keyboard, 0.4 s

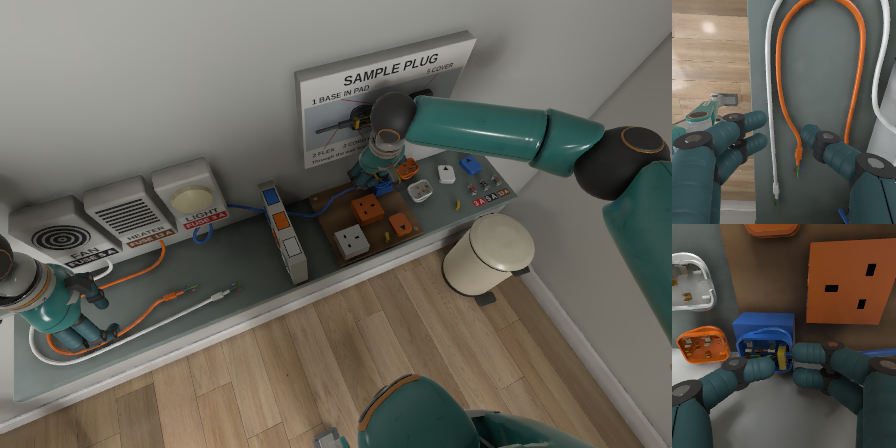R 117 583 439, 4 97 24, -90 14 -41, 13, tips 0 -16 129, 12 14 130, -12 14 130. L -346 545 119, 0 100 0, -40 0 92, 30, tips 0 24 146, 12 -23 147, -12 -23 147. Base. Camera 633, 4 88 48, 100 -5 0

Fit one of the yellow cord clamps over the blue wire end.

R> f2 k4 q1 j5 x1
